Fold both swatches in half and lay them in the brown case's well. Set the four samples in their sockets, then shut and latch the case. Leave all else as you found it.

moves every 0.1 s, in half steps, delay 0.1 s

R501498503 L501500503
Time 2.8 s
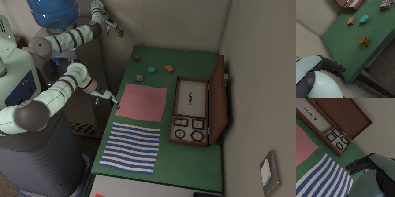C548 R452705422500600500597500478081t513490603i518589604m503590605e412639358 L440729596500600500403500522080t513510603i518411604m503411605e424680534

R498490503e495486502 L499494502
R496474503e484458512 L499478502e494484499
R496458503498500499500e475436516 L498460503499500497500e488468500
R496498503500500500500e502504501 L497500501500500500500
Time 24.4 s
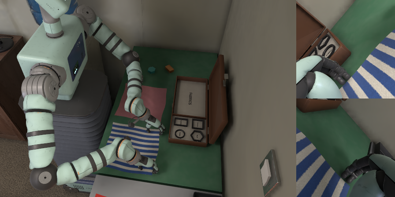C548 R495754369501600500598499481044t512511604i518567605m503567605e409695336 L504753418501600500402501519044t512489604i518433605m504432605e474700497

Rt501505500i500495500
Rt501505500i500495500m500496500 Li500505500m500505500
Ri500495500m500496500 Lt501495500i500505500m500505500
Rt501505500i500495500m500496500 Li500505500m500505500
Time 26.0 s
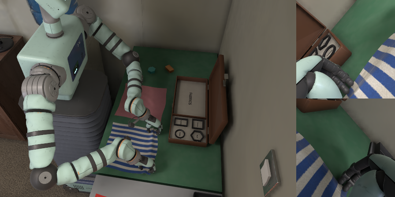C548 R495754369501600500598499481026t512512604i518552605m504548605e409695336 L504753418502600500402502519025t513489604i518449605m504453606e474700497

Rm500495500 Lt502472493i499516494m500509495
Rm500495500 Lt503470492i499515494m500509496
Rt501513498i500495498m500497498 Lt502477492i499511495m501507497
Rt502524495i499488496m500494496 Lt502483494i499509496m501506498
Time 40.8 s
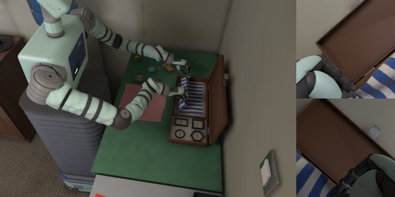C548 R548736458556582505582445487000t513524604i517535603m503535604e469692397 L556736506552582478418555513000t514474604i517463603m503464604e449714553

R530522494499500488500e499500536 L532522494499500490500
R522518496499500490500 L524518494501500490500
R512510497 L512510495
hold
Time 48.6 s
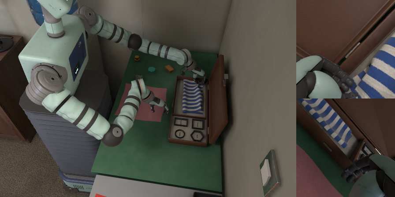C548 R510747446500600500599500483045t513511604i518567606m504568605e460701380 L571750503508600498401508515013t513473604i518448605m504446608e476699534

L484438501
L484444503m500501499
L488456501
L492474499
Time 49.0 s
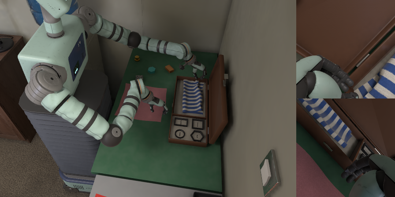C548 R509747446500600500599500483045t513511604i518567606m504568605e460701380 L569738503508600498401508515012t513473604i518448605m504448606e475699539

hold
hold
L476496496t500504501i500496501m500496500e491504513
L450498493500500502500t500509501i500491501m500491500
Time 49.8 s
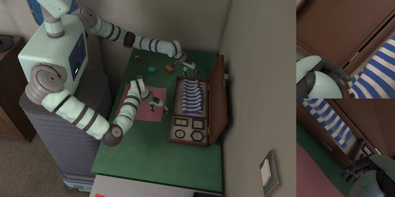C548 R510747446501600500599499483045t513511604i518567606m504568605e460701380 L551736501506600498401506516039t513487605i518434606m504434606e463706548

L399508485
L403516485502500504500
L413528486502500506500
L427538489502502506500
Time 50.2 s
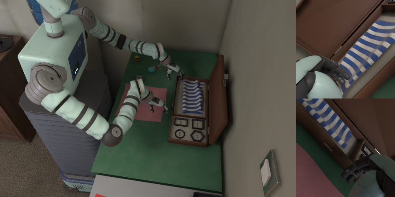C548 R509747446501600500599499483045t513511604i518567606m504568605e460701380 L529739498503600499401503516043t513489605i518433606m504433605e450713552

L444536492
L462528493
L480516497500500502500
R498498500 L494504498
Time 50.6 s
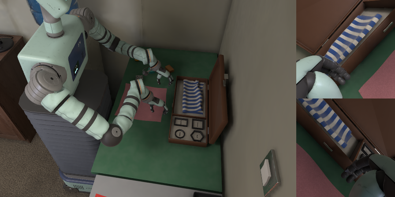C548 R510747446501600500599499483045t513511604i518567606m504568605e460701380 L518747496501600500401501517043t513489605i518433606m504433605e443716553

hold
hold
hold
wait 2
L500498502
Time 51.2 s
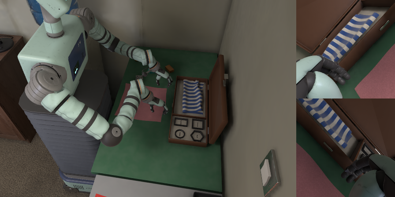C548 R509747446501600500599499483045t513511604i518567606m504568605e460701380 L518747496500600500401501517043t513489605i518433606m504433605e444716552

hold
L498498500
hold
hold
L500472498t500493500i500506500m500506500
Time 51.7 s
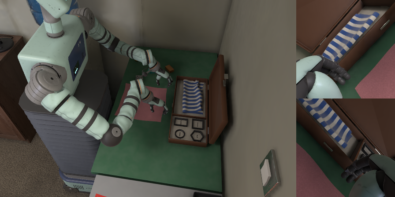C548 R509747446501600500599499483045t513511604i518567606m504568605e460701380 L518747496500600500401501517043t513489605i518433606m504433605e443716553

L508450501500500498500t500488500i500512500m500512500
L542454505t500487500i500514500m500512500
L580470508500500498500t500489500i500508500m500506500
L600484509500500496500t500496499i500505499m500506499
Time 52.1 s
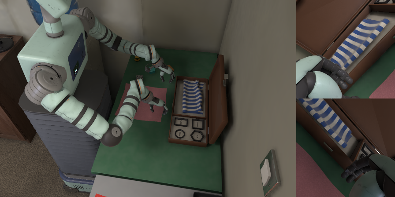C548 R509747446501600500599499483045t513511604i518567606m504568605e460701380 L528739497502600500401502517018t513476605i518446606m504445606e452713551

L605492511i500503499m500502499
L605494511498498496500t500495498i500506498m500503499
L603496511t500499500i500501500m500501500
L591500510500500494500t500497500i500502500m500501500
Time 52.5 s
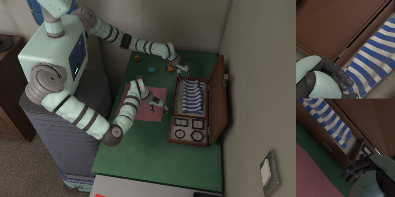C548 R510747446501600500599499483045t513511604i518567606m504568605e460701380 L552739500503600499401503516011t513472603i518450605m504448605e466705545

L576506509t501489496i500508497m500504498
L548516505t500501500i500499500m500501500
L522524502t500497499i500501499m500501500
L506530500t501493498i500504499m500502500
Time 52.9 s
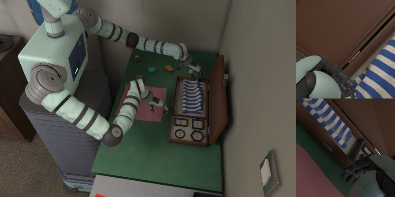C548 R510747446501600500599499483045t513511604i518567606m504568605e460701380 L564743501504600499401504516006t513469603i518452604m504449604e473701539

L498532500t502485494i499509496m500505498
L496530500t499506502i500495502m500498501
L498526500
L498514500
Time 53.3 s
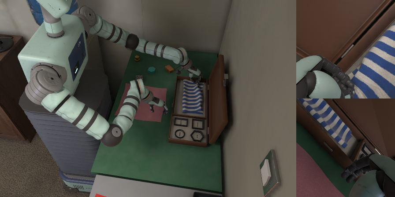C548 R509747446501600500599499483045t513511604i518567606m504568605e460701380 L564750502505600499401505516005t513468603i517451605m504450605e472703538

L496502498
Lt500502501
hold
L498496500
hold
L498498500
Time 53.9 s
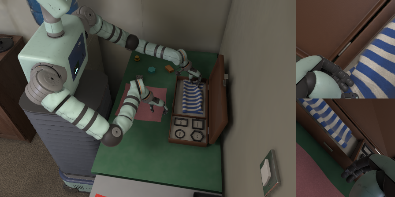C548 R510747446501600500599499483045t513511604i518567606m504568605e460701380 L564751502505600499401505516012t512473605i518449605m504448605e472703537

L498500498
hold
hold
hold
L498498500500498500500
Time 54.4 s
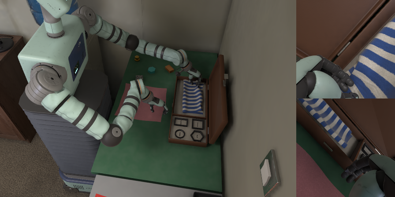C548 R510747446501600500599499483045t513511604i518567606m504568605e460701380 L564751501505600499401505516012t512473605i518449605m504448605e472703537

L498500500
hold
hold
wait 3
L506498494
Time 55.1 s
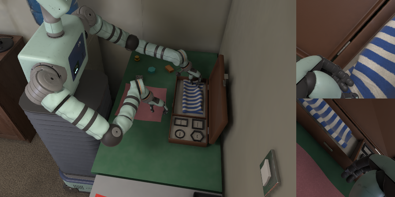C548 R509747446501600500599499483045t513511604i518567606m504568605e460701380 L564751501505600499401505515012t512473605i518449605m504448605e472703537

L517498491
L523498488
L523496488t501498499
L517488489
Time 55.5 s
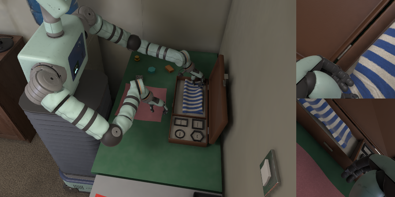C548 R509747446501600500599499483045t513511604i518567606m504568605e460701380 L569752499505600499401505515013t512474605i518449605m504448605e476700532

L508474495500502498500
L496454498
L486438501t500501501
L484440501e500492524
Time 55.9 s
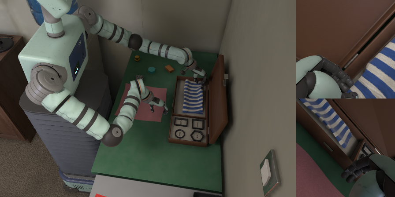C548 R510747446501600500599499483045t513511604i518567606m504568605e460701380 L569743499505600499401505516011t513472604i518449605m504448605e476699534

L486450501
L492470499
L496488500
hold
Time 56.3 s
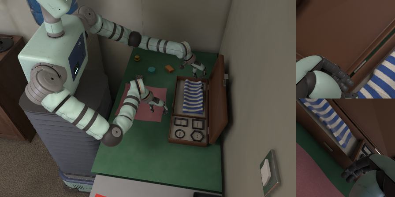C548 R510747446501600500599499483045t513511604i518567606m504568605e460701380 L568737499505600499401505516012t513473605i518449605m504448605e476698537

hold
R498496498 L474498496t500502500i500498500m500498500
R496496496 L450498493t500508500i500492500m500493500
R494496494 L425498489500500502500t500513500i500487500m500487500
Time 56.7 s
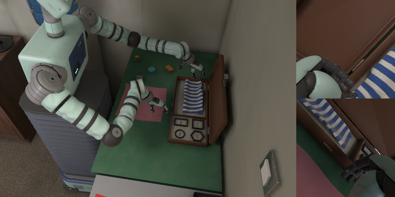C548 R509747446501600500599499483045t513511604i518567606m504568605e460701379 L562737498506600499401506516017t513475605i518446605m504446605e473701540

R495496492 L407498487500500504500t500514500i500486500m500487500
R497498492 L399498487m500491500
R497498492 L397500485500500504500
R495498492 L397506485
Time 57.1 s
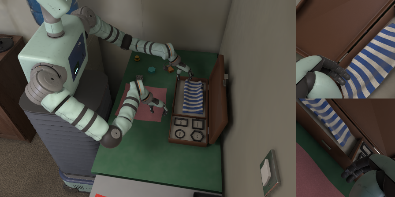C548 R509747444501600500599499483045t513511604i518567606m504568605e459701378 L541737496504600499401504516043t512488605i518433605m504433605e461709547

R495496492 L401514485502502504500
R497496492 L411526486502502504500
R496498494 L425538489
R496498496 L444538492500500504500
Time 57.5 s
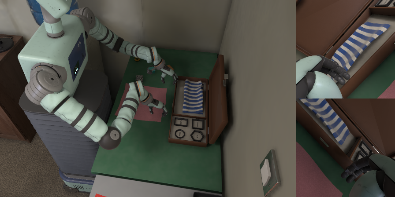C548 R508747443501600500599499483045t513511604i518567606m504568605e458701376 L522743493502600500401502517044t512489605i518432605m504433605e448716550

L462530493
R498496498 L480516497
hold
hold
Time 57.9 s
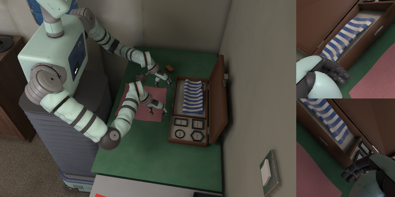C548 R508747442501600500599499483045t513511604i518567606m504568605e458701376 L517747492501600500401501517044t512489605i518432605m504433605e443718550

R498498500
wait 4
R498498502
hold
hold
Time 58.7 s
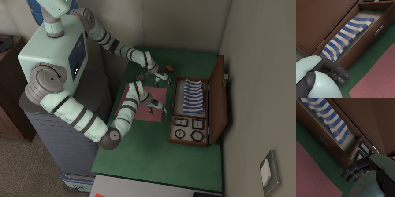C548 R508747443501600500599499483045t513511604i518567606m504568605e458701376 L517747492501600500401501517044t512489605i518432605m504433605e444718550

hold
R498510500500502500500 L500510500500502500500
R498522500500504502500e500502506 L502524502500504500500e503494508
R498522500e502500506 L502524502502504500500
R498516502 L500516500
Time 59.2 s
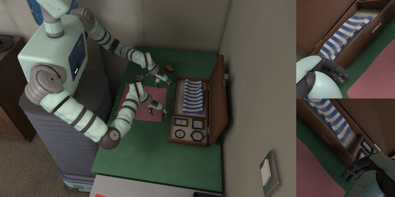C548 R508751443500600500598500481045t513511604i518567606m504568605e458701377 L517751493501600500402501519044t512489605i518432605m504433605e444717551

R498514500 L498512500
R498510498 L498510498
R498504500 L498506498
R498502500
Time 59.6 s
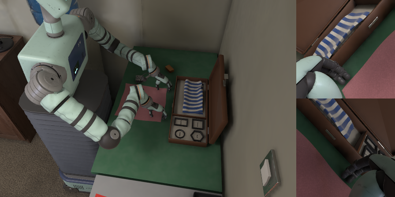C548 R508754443500600500598500481044t513511604i518568606m504568605e458702378 L518753492501600500402500519044t512489605i518432605m504433605e444717551

Lt501500500
hold
Rt500503501i500497500m500498501 Lt502496500i500503500m500503500
Rt500506501i500495500m500496501 Lt501495500i500505500m500505500
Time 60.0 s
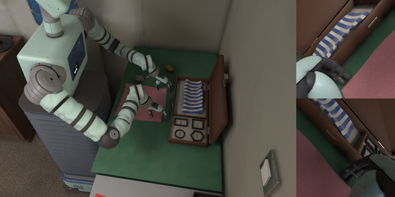C548 R508754443500600500598500481044t513511604i517568606m504568605e458702378 L518753492500600500402500519044t511489604i518433605m504433605e444717551

Rm500495500 Lm500505500
Rt500505500i500494500m500494500 Lt501495500i500505500m500505500
Rt500506500i500494500m500494500 Lt501495500i500506500m500505500
Ri500494500m500495500 Li500506500m500505500
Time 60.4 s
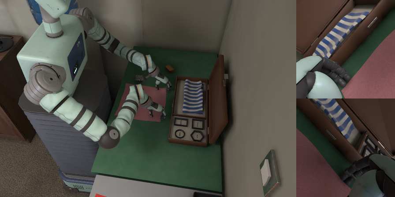C548 R508754443500600500598500481036t512513605i517561606m504561606e458702378 L517753492500600500402500519038t512489605i518436606m504440605e444717551

Rt500501500i500494500m500494500 Lt501499500i500506500m500505500
Ri500494500m500494500 Li500507499m500505500
Ri500493500m500494500 Li500508499m500505500
Ri500493499m500494499 Li500508499m500505500
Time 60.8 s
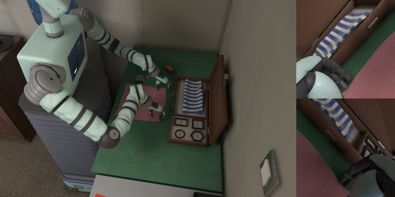C548 R508754443500600500598500481031t512512605i517555606m504554606e458702378 L518753492501600500402500519034t512490604i518441606m504446605e444717551

Ri500492499m500494499 Li500506500m500505500
Rt500503499i500491499m500495500 Li500505500m500505500
Rm500496500 Li500505500m500506500
Ri500495500m500496500 Li500506500
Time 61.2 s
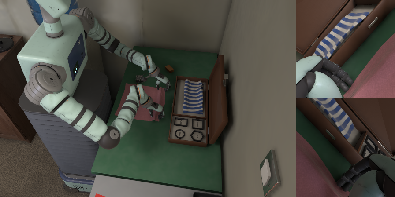C548 R508754443500600500598500481024t512512605i518547606m504549605e458702378 L518753492501600500402501519029t512490605i518447606m504449606e444717551

Ri500494500m500495500 Lt501498500i500506500m500501499
Ri500494499 Li500506500
Ri500493498m499495500
Rt501509499m500497499 Lt501487499i499508497m500504499
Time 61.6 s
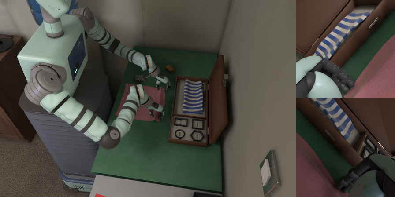C548 R508754443501600500598499481017t512513604i518539605m504546606e458702378 L518753492501600500402501519026t512489605i518451607m504450605e444717551

Rt501520496i499491496m500494497 Lt502477495i499515493m500508497
Rt502529492i498486492m501490495 Lt503470491i498520490m500511496
R496500500t502525492i497486492m501490496 L496502502i499515493m500509497
R500488498t502523492i497486492m500492497 L500490500t502481494
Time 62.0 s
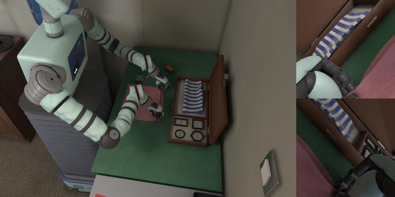C548 R508754443500600500598500481000t513525603i518536603m505540603e458702378 L517754493501600500402500519000t513474602i518463601m504461601e443717551

R500476498m500493497 L502476498t502481493i498510496m500504499
R498466500t502524491m500492497 L498466498t502479492i499512495m500504499
R498460500m501491496 L496462500t502478492i499514494m501504500
R498464498 L496466500i498515493m501504500
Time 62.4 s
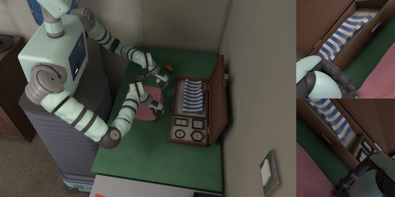C548 R508748443500600500598500481000t513526604i518537604m504538604e458701377 L518748493501600500402500519000t513473603i517463603m504464601e444717551

R496472498t502525490m500491495 L498472500t503477491i498516492m501505499
R498484500 L500482500t503475490m500506498
Rm501491495 Li498515491m500506497
Lt503473489
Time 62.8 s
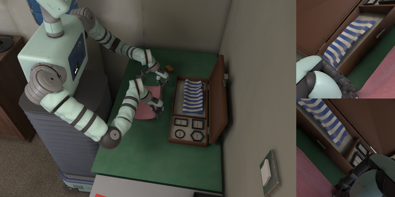C548 R508744443500600500598500481000t513526604i518537604m504538605e459701377 L518744493501600500402500519000t513474604i517464603m504466602e445716551

Lm501504498
Rt502526490
hold
R498494500500500498500 L498494500
R504476502500500496500e510488501 L504476504498500498500
R510452507500500494500e516482503 L509452509496500494500
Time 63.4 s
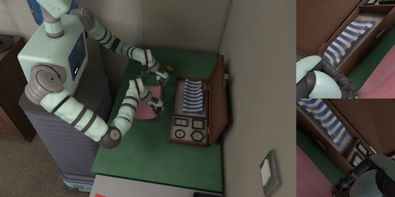C548 R508743443501600500598499481000t513526604i518538604m504538605e460700377 L518744493501600500402501519000t513473604i517463604m504466603e446716551

R515426513501498490500e521478510 L515424515495498492500
R521406517501498488500e525472514 L519406519495498490500
R523398520503498486500e529468518 L521398521495500488500
R523398520503498486500e529466520 L521398521495500488500
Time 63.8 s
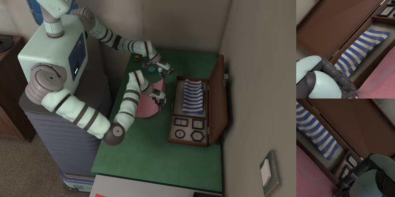C548 R513726446509600501598492482000t513526604i518538604m504538605e465694380 L522726496508600496402508518000t513473604i517463604m504466603e451711555

R523398520501498486500e531464522 L521398519495498488500
R523398518501498486500e531460522 L521396519495498488500
R527400516501498484500e529456522 L525398520493498487500
R535404514501498484500e527452520 L535404516493500485500
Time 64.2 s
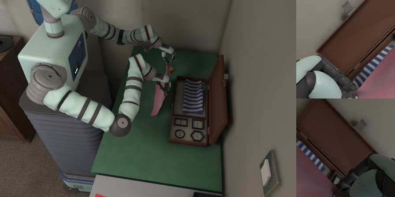C548 R519704451519598502597481484000t513526604i518538604m504538605e471685385 L527704501517598492403518517000t513473604i517463604m504466603e459704557

R554420508503498482500e523450510 L553420510493500483500
R574440499503498480500e518452499 L574440501493500483500
R591466488501498480500e512460495 L591466492493500481500
R599488483501498480500e509470493 L599488485491502481500
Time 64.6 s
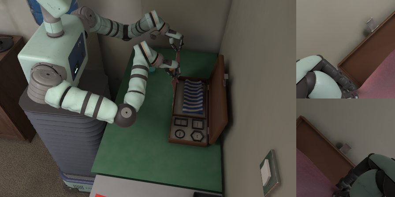C548 R534688453532595504594469484000t513526604i518538604m504538605e476674386 L542688503528595486406530515000t513473604i517463604m504466603e467698554

R602498479503498480500e508476497 L599498483493502481500
R598502479503498480500e506480502 L595502483493502481500
R581516482501498482500e503490508 L581516486493502483500
R557532486501498486500 L559534490495500488500
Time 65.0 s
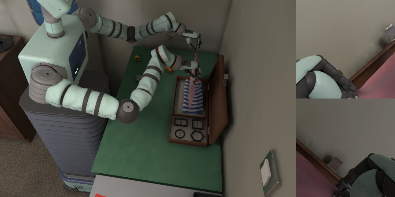C548 R557688449544590506589457485000t513526604i518538604m504538605e477670387 L565688499539590480411542515000t513473604i517463604m504466603e473696546

R523550494 L523550494499500492500
R490562499 L488560499
R462564503 L462564503
R443560506500500498500 L443560506
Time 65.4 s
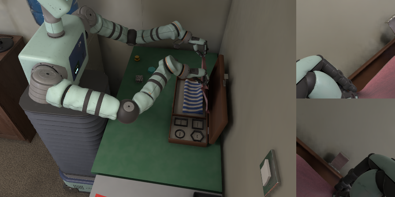C548 R560700449548588506587454485000t513526604i518538604m504538605e475677387 L568700499543588479413546514000t513473604i517463604m504466603e468703546

R435558508e479544485 L435558508
R435556508 L435556508
R439556508 L441556508500500500500
R445556506 L445556508
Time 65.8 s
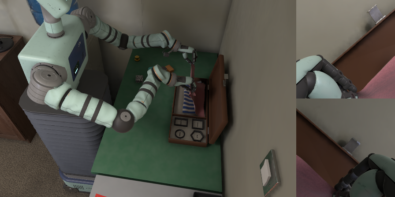C548 R546714450549587506587453485000t513526604i518538604m504538605e470688384 L554714501544588479413547514000t513473604i517463604m504466603e454712550

R447558506 L447556506
R449556506e476534498 L449554506
R458546505e482524499 L458546505
R468534504 L468534504
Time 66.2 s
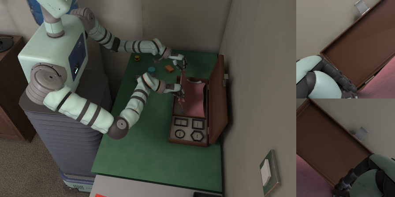C548 R535726452549587506587453485000t513526604i518538604m504538605e464696384 L543726503544587479413547514000t513473604i517463604m504466603e441718552

R482518501 L482518501
hold
R498498498
hold
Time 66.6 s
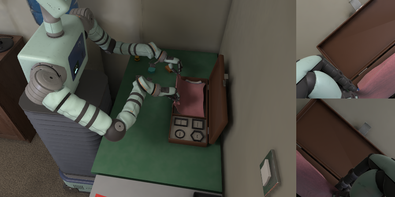C548 R532730453548587506587453485000t513526604i518538604m504538605e463698384 L540730503543588479413547514000t513473604i517463604m504466603e438719552

hold
hold
hold
R498496498
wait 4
R514500495500500496500 L512502497500500496500
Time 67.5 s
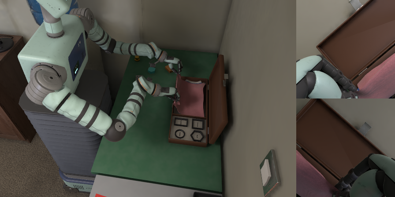C548 R532730453548587506587453485000t513526604i518538604m504538605e463698384 L540730503543588479413547514000t513473604i517463604m504466603e439719552

R531506492499498492500 L530506494499500492500
R541510491499498492500 L543510493499500490500
R547512491499500490500 L547512491499500490500
R549512491499500488500e515484517 L547514491499500490500
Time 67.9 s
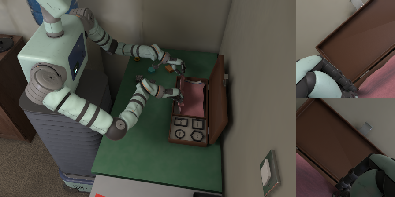C548 R540732451553585506585448486000t513526604i518538604m504538605e465696386 L548733502548585478415552514000t513473604i517463604m504466603e444719548

R547514489499500488500e515484519 L545514491499500488500
R541518491499500490500 L541516493499500488500
R533520492499500492500 L534520494499500490500
R526520494499500492500 L526520496499500492500
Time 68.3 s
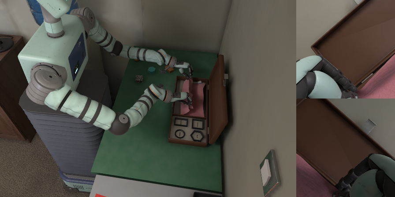C548 R551737450559580505580441487000t513526604i518538604m504538605e467694391 L559737500555580477420559513000t513473604i517463604m504466603e449718543

R520516495 L520516495500500494500
R510508497500500496500 L510508497500498496500
R500500496
hold
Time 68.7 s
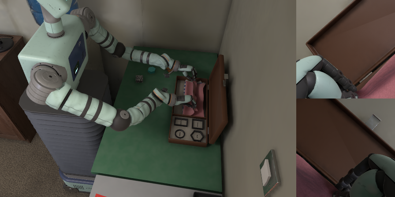C548 R555740449562578504578438487000t513526604i518538604m504538605e467695394 L563741500558578477422562512000t513473604i517463604m504466603e451718540

hold
hold
Li497515491
R498496498500498500500t501516494i499494496m500500498 Lt502484494i499505497m500495501
Rt500499499i500514502m500517501 Lt500504500i501483503m499478504
